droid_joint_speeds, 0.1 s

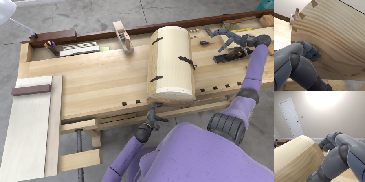R joints -29 54 87 68 99 -87 1, 207 -739 1216, 58 57 -58, 75 -66 10, 83, tips 17 -11 104, 26 92 106, 7 92 106. L joints 53 -9 -97 80 37 -16 91, 253 -294 1026, -56 -70 -45, -79 61 3, 81, tips 17 11 104, 26 -86 108, 7 -86 108. Torso joints 482. Camera 238 16 1901, 22 -35 -91, -83 -56 1

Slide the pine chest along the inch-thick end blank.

[0.00, 0.00, 0.01, 0.01, 0.00, 0.00, 0.01, 0.00, 0.000, 0.000, 0.000, 0.000, 0.000, 0.000, 0.000, 0.000, 0.000, 0.08, -0.29, -0.04, -0.47, 0.54, 0.15, -0.44, 0.00, 0.000, 0.000, 0.000, 0.000, -0.006, -0.009, 0.000, 0.000, 0.000, -0.002]
